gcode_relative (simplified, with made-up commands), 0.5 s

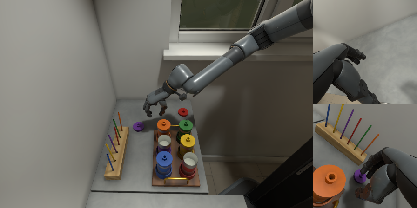R 413 -534 139, 2 2 -100, 89 -45 1, 32, tips 17 22 123, 26 71 124, 6 71 124, -13 40 67. L 429 85 303, 0 0 -100, -100 0 0, 96, tips 17 13 122, 29 -106 123, 6 -107 125, -18 -107 121. Base. Camera 661 -81 686, -35 -64 -69, -87 49 -1

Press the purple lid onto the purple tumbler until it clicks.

T1 G91 G1 X54.5 Y-54.5 Z-69.5 A-0.9 B0.5 C-6.8 S32.2
